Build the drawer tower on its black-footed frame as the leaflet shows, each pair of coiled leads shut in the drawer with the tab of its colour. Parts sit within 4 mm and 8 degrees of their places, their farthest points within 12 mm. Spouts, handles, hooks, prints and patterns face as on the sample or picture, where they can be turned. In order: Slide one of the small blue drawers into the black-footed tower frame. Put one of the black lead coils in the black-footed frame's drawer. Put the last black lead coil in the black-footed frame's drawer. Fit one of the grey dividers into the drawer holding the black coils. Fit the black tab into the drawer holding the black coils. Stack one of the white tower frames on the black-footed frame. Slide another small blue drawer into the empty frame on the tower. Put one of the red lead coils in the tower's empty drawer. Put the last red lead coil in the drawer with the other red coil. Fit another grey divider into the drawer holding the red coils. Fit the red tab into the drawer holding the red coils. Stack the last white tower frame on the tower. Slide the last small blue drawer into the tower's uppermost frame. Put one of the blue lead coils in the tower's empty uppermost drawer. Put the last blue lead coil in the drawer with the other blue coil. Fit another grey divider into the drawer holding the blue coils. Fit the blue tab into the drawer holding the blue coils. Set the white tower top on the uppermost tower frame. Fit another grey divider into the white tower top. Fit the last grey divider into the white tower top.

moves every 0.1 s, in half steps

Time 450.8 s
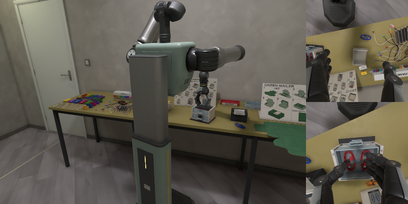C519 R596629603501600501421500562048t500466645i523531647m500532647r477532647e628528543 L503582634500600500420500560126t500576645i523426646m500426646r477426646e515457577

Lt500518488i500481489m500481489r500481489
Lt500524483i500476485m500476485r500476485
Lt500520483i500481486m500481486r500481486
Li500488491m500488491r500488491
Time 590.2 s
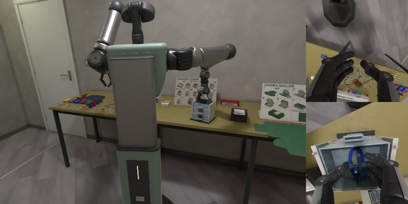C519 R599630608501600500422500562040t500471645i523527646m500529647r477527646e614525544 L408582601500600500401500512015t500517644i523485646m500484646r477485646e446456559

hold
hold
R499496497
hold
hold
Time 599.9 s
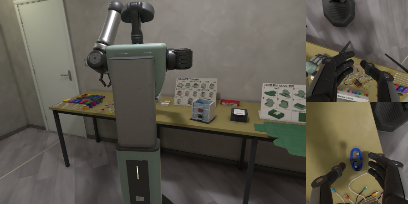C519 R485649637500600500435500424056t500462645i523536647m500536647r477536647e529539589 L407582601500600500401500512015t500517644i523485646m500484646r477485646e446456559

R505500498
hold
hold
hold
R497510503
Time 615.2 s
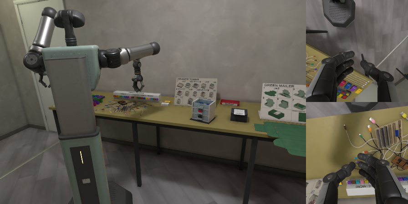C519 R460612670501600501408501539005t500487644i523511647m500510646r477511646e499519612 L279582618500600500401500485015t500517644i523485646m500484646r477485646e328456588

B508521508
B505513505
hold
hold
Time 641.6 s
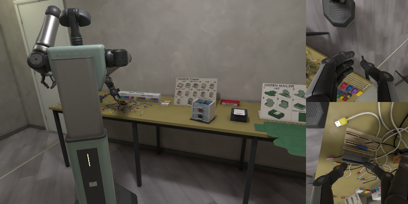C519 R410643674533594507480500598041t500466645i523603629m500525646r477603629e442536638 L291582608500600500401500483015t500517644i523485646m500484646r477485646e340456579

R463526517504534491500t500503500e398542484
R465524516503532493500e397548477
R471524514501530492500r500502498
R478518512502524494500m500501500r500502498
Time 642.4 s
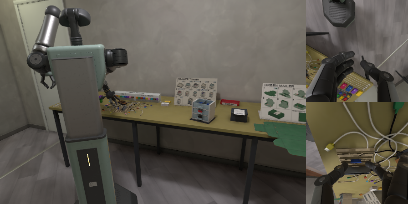C519 R401650679540592498509499600042t500469645i523602630m500529647r477601631e410551628 L291582608500600500401500483015t500517644i523485646m500484646r477485646e340455579

hold
R503498497
hold
hold
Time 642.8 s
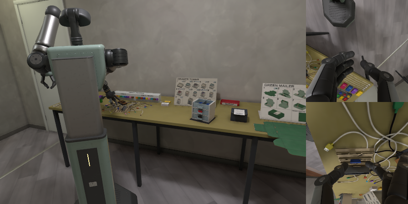C519 R401650679539592498509499600042t500469645i523602630m500529647r477601631e410551628 L291582608500600500401500483015t500517644i523485646m500484646r477485646e340455579

R504498495
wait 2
R504498495
R509498495
R509498493
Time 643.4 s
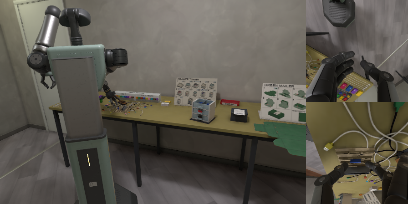C519 R402650679540592498509499600042t500469645i523602630m500529647r477601631e411551628 L291582608500600500401500483015t500517644i523485646m500484646r477485646e340455579

hold
hold
hold
R511500494501502503500
R516502493501504507500
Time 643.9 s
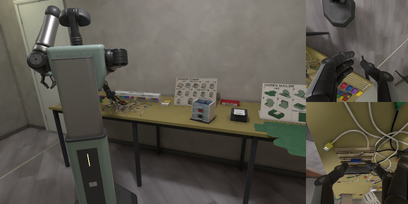C519 R402650678539592498509499600042t500469645i523602630m500529647r477601631e414550630 L291582608500600500401500483015t500517644i523485646m500484646r477485646e340455579

R522504494503506514500
R523502492504506517500
R520500493504504517500
R516500493504504512500
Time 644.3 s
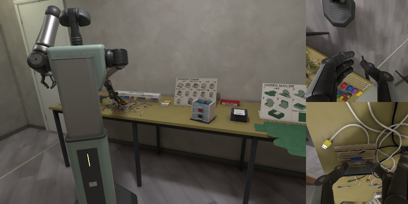C519 R406651677529596499513497599042t500469645i523602630m500529647r477601631e432546635 L291582608500600500401500483015t500517644i523485646m500484646r477485646e340455579

R509500495501502507500
hold
hold
hold
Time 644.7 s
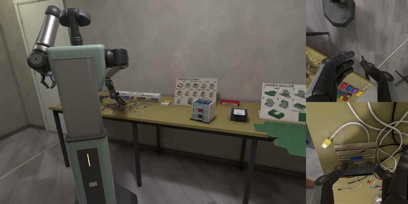C519 R407652677526597499514497599042t500469645i523602630m500529647r477601631e436546636 L291582608500600500401500483015t500517644i523485646m500484646r477485646e340455579

hold
hold
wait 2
R498498499
hold
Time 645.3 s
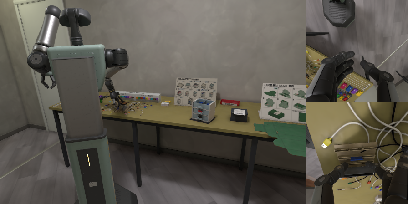C519 R407652677526597499514497599042t500469645i523602630m500529647r477601631e435546636 L291582608500600500401500483015t500517644i523485646m500484646r477485646e340455579

hold
R501498498
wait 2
R501504498
R500508500500502500500
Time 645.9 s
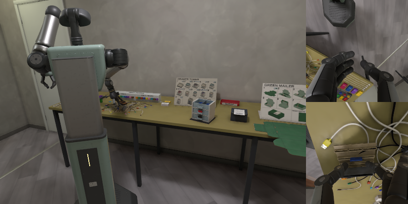C519 R407652678526597499514497599042t500469645i523602630m500529647r477601631e435546635 L291582608500600500401500483015t500517644i523485646m500484646r477485646e340455579

R500512500
R501514498
R502514496
R501512498
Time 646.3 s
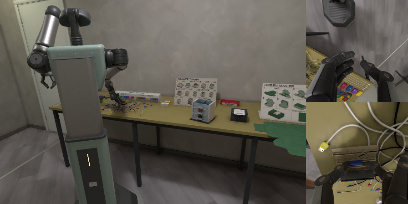C519 R407655678526597499515497599042t500469645i523602630m500529647r477601631e433548635 L291582608500600500401500483015t500517644i523485646m500484646r477485646e340455579

R501506498
hold
hold
hold
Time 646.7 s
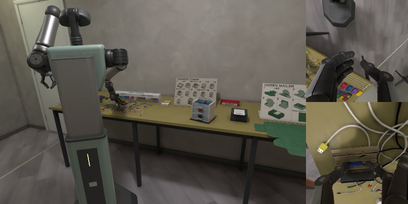C519 R406656678526597499515497599042t500469645i523602630m500529647r477601631e432549634 L291582608500600500401500483015t500517644i523485646m500484646r477485646e340455579

hold
Rt500503500i500501499m500496500r500502498
Rt500505500m500495500
Rm500495500
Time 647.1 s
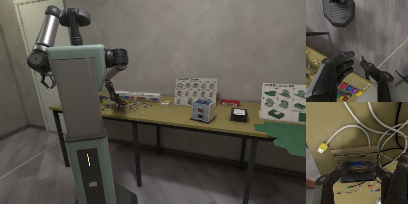C519 R406656678526597499515498599036t500472645i523601630m500525647r477600631e432549634 L291582608500600500401500483015t500517644i523485646m500484646r477485646e340455579

Rt500505500m500495500
Rt500505500m500496500
Rt500502500
Rt500503499i500500499m500495498r500501499
Ri500498502r500499501
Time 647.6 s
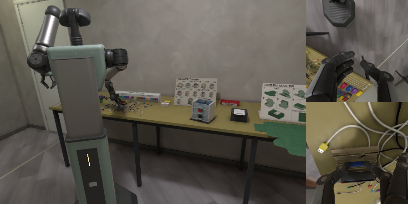C519 R406656678526597499515498599031t500474645i523600632m500522646r477599632e432549634 L291582608500600500401500483015t500517644i523485646m500484646r477485646e340455579

R503494499t500504499i500497502m500494498r500498501
R503484499i500498502m500495499r500498501
R501470498r500498501
R502458496i500496503r500494504
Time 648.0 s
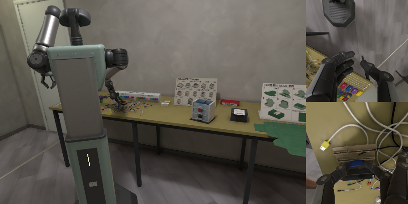C519 R406652678526597499515497599031t500474645i523597634m500522646r477596634e434547635 L291582608500600500401500483015t500517644i523485646m500484646r477485646e340455579

R502458496i500498502r500495504
R502464496
R501476498i500499501r500498502
Ri500499500
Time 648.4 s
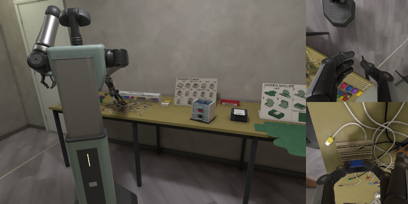C519 R407646678526597499515497599031t500474645i523595635m500522646r477592638e437543636 L291582608500600500401500483015t500517644i523485646m500484646r477485646e340455579

Ri500500499
Rr500501499
hold
R502492496500496500500
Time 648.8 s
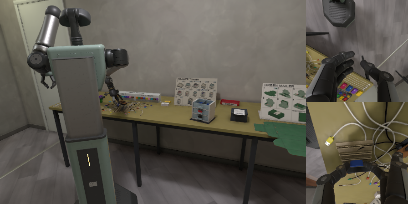C519 R406646678526597499514497599031t500474645i523591638m500522646r477592637e436543636 L291582608500600500401500483015t500517644i523485646m500484646r477485646e340455579

R501484498499490502500r500499501e504478502
R500470500500482504500e512462507
R501456498500472504500e523454507
R501446498500466506500r500501499e532454507
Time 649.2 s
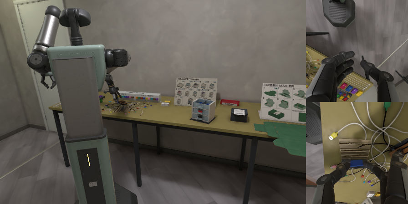C519 R406638678523597503498497600031t500474645i523591639m500522646r477591638e440535638 L291582608500600500401500483015t500517644i523485646m500484646r477485646e340456579

R500444500497464507500e534458501
R500444500497464507500e532458502
R500444500498464506500r500499500
R499442502498462506500e525448497
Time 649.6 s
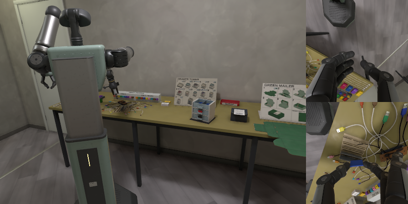C519 R406627679517598507470498596031t500474645i523591639m500522646r477592638e448525638 L291582608500600500401500483015t500517644i523485646m500484646r477485646e340456579

R499442502497462507500e519442495
R500444500495464507500e520448493
R500444500496466505500
R500452500496470505500
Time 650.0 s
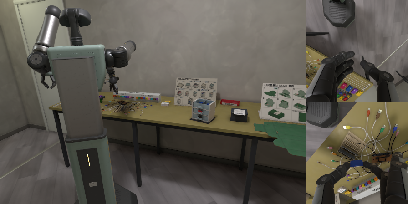C519 R406615679511599509446499584031t500474645i523591639m500522646r477591638e453514636 L291582608500600500401500483015t500517644i523485646m500484646r477485646e340455579

R500466500498478504500
R500478500499486502500
hold
hold
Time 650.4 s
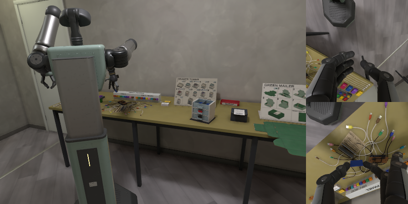C519 R406611680509599509439498579031t500474645i523591639m500522646r477591638e456511635 L291582608500600500401500483015t500517644i523485646m500484646r477485646e340456579

hold
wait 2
B498498501
B496494501
B492490502
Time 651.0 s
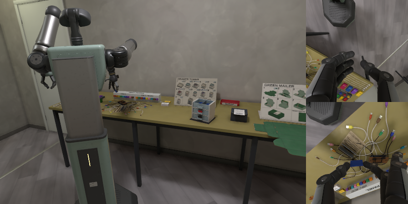C519 R406611679509599508439499579031t500474645i523591639m500522646r477591638e456511635 L292582607500600500402500483015t500517644i523485646m500484646r477485646e341455578

B489486503
B485482503
B483478504
B480475505
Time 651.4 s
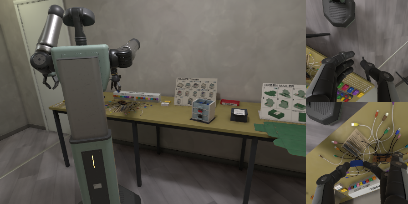C519 R413611674509599509438499578031t500474645i523591639m500522646r477591638e464511631 L300582601500600500402500482015t500517644i523485646m500484646r477485646e349455573

B477471506
B474468506
B472465507
B469462507
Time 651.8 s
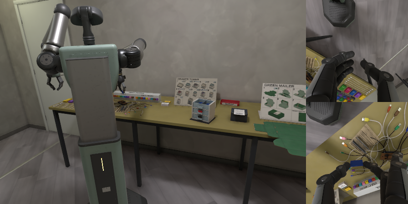C519 R425611666509599509437499577031t500474645i523591639m500522646r477591638e477511624 L313582591500600500402500480015t500517644i523485646m500484646r477485646e363455564

B467458508
B465455508
B463453509
B460450509
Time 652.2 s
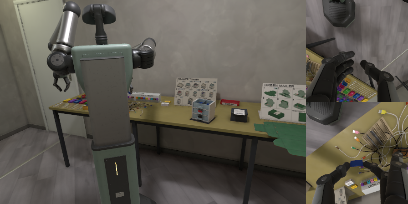C519 R443611656508599509435499576031t500474645i523591639m500522646r477591638e496511614 L333582578500600500403500477015t500517644i523485646m500484646r477485646e384455551

B459448510
B457445510
B456444511
B455443511
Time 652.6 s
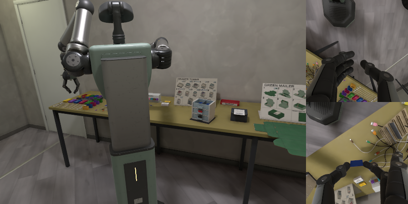C519 R465611643508599509432499574031t500474645i523591639m500522646r477591638e519511604 L358582562500600500403500474015t500517644i523485646m500484646r477485646e409455537

B455443511
B454442511
B454442511
B455442511
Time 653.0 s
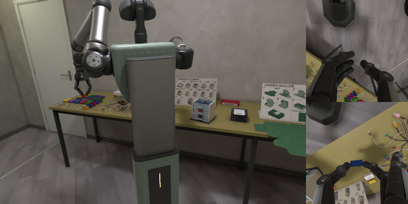C519 R490611630508599510430498571031t500474645i523591639m500522646r477591638e544511593 L385582545500600500404500471015t500517644i523485646m500484646r477485646e437456523

B454441511
B454442511
B454442511
B455443511
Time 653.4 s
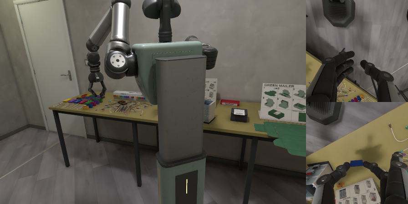C519 R514611618507599510428499569031t500474645i523591639m500522646r477591638e570511582 L412582530500600500405500468015t500517644i523485646m500484646r477485646e465456509

B456444511
B457445510
B459448510
B460450510
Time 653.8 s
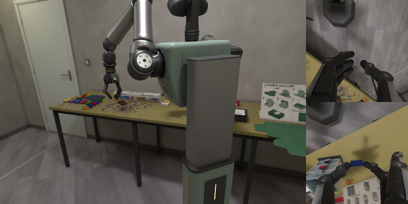C519 R538611608507599510425498567031t500474645i523591639m500522646r477591638e595511574 L439582516499600500406500465015t500517644i523485646m500484646r477485646e492456497

B462452509
B465455508
B466457508
B468460508
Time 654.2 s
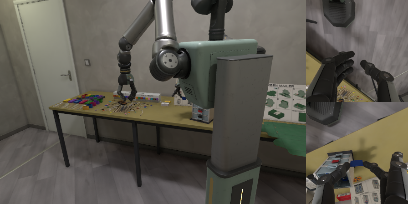C519 R558611600507599510424498565031t500474645i523591639m500522646r477591638e616511567 L462582506499600500407500463015t500517644i523485646m500484646r477485646e515456488

B471463507
B473466507
B476470506
B479474505
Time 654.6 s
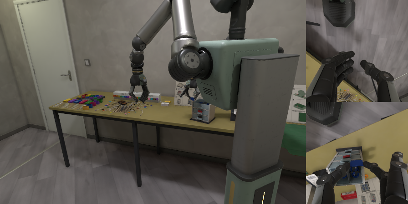C519 R573611594506599510422498563031t500474645i523591639m500522646r477591638e632511562 L479582498499600500408499461015t500517644i523485646m500484646r477485646e532456481

B482478504
B485481504
B489485503
B491489502
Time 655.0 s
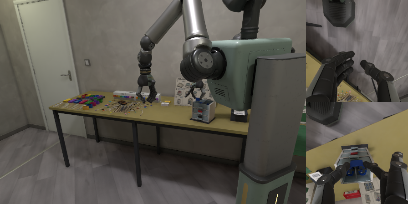C519 R582611591506599510422498562031t500474645i523591639m500522646r477591638e641511560 L488582493499600500409500460015t500517644i523485646m500484646r477485646e542456477

B494493501
hold
hold
hold
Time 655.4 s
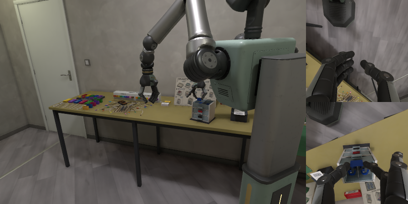C519 R584611590506599510422498562031t500474645i523591639m500522646r477591638e643511559 L491582493499600500409500459015t500517644i523485646m500484646r477485646e545456476

hold
hold
hold
R508506501
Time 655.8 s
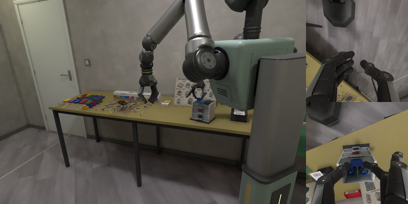C519 R584611590506599510422499562031t500474645i523591639m500522646r477591638e643511559 L490582493500600500409500459015t500517644i523485646m500484646r477485646e545455476

R514516508
R515522511
R513520510
R509512504
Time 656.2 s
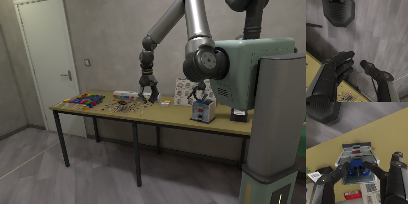C519 R586615592506599510422499562031t500474645i523591639m500522646r477591638e644513560 L490582493500600500409500459015t500517644i523485646m500484646r477485646e545456476

hold
hold
hold
hold
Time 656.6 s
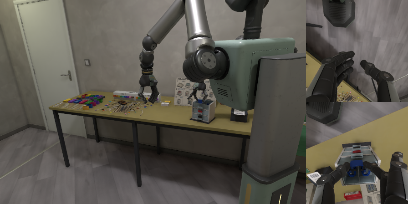C519 R587616592506599510422499562031t500474645i523591639m500522646r477591638e644514560 L490582493500600500409500459015t500517644i523485646m500484646r477485646e545455476

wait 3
R501498498
hold
hold
R500504500498500504500
R504510502496500505500
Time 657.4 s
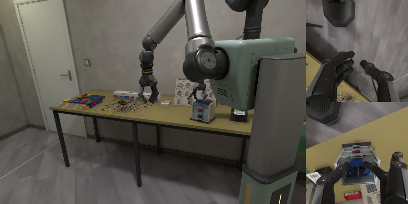C519 R587616593505599510421498562031t500474645i523591639m500522646r477591638e645514560 L490582493500600500409500459015t500517644i523485646m500484646r477485646e545456476

R505514504493500506500
R505516504492500508500
R507520505492500508500
R507518505492500508500
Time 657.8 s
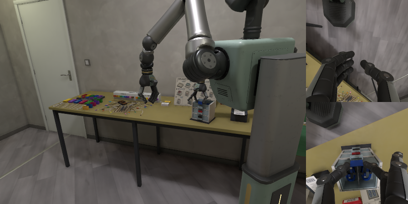C519 R587620594501600505422498562031t500474645i523591639m500522646r477591638e648517561 L490582493500600500409500459015t500517644i523485646m500484646r477485646e545456476

R506514502493500506500
R504512502496500505500
hold
hold
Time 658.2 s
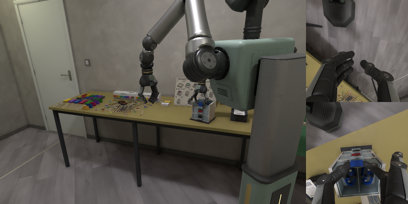C519 R588623595497600501422497562031t500474645i523591639m500522646r477591638e649520561 L490582493500600500409500459015t500517644i523485646m500484646r477485646e545456476

hold
hold
hold
R501502498
R499506497
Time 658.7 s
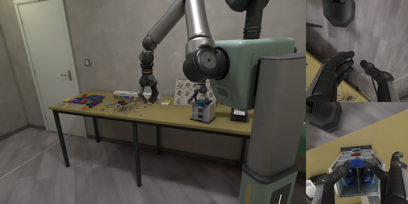C519 R588624595497600501422497562031t500474645i523591639m500522646r477591638e649520561 L490582493500600500409500459015t500517644i523485646m500484646r477485646e545456476

R499506497498500499500
R499504497
hold
R502500496
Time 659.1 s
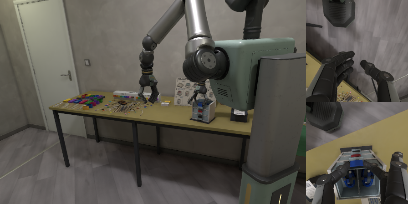C519 R588625595497600500422498562031t500474645i523591639m500522646r477591638e648521561 L490582493500600500409500459015t500517644i523485646m500484646r477485646e545456476

hold
hold
hold
R501502498
R501506498
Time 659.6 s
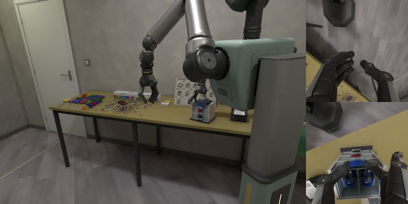C519 R588625595497600500422498562031t500474645i523591639m500522646r477591638e648521561 L490582493500600500409500459015t500517644i523485646m500484646r477485646e545456476

R499508497
R500506496
R502502496
hold
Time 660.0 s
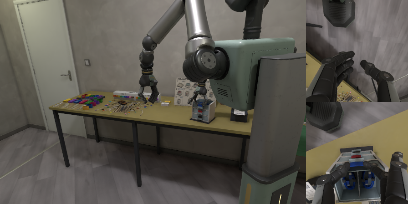C519 R588627595497600500422498562031t500474645i523591639m500522646r477591638e648522561 L490582493500600500409500459015t500517644i523485646m500484646r477485646e545456476

R501498498
hold
hold
Rt500503499i500504497m500497499
Rt500501500i500501499m500499500
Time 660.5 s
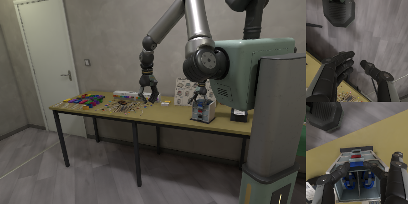C519 R588627595497600500422498562031t500474645i523591638m500522646r477591638e648522561 L490582493500600500409500459015t500517644i523485646m500484646r477485646e545456476

Rt500499500i500501500m500501500
hold
Rt500499500m500501500
Rt500498500i500501500
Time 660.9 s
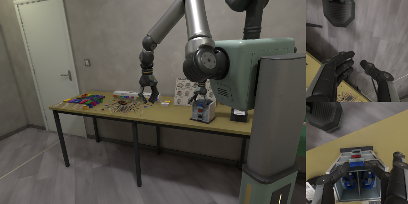C519 R588627595497600500422498562033t500473645i523591639m500524647r477591638e648522561 L490582493500600500409500459015t500517644i523485646m500484646r477485646e545456476

Rt500496500m500503500
Rt500494500i500503498m500506500r500504498
Rt500496500i500506495m500506500r500508495
Ri500505496r500508494
